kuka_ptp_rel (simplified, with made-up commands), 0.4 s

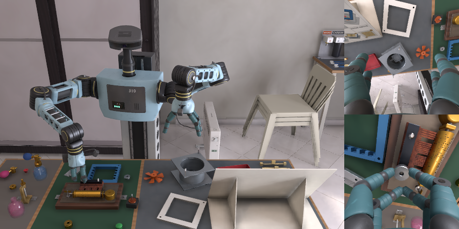R joints 99 26 -105 84 -80 80 -148, 518 -93 881, -1 0 -100, 91 42 0, 20, tips 19 -18 130, 19 18 131, -19 7 126, -19 -4 126. L joints 150 53 -130 88 122 -103 117, 452 332 1122, 0 0 -100, 0 -100 0, 112, tips 19 66 131, 19 -66 131, -19 -66 131, -19 66 131. Torso joints 624. Base. Camera 1536 478 1733, -88 -15 -45, -17 99 0

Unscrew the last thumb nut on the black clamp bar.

R: PTP_REL {A1 -0.33, A2 -0.22, A3 0.37, A4 -0.55, A5 -0.14, A6 0.36, A7 -2.84}
R: GRIP(5.4)
L: PTP_REL {A1 -0.06, A2 -0.06, A3 0.00, A4 -0.08, A5 0.01, A6 0.02, A7 -0.03}
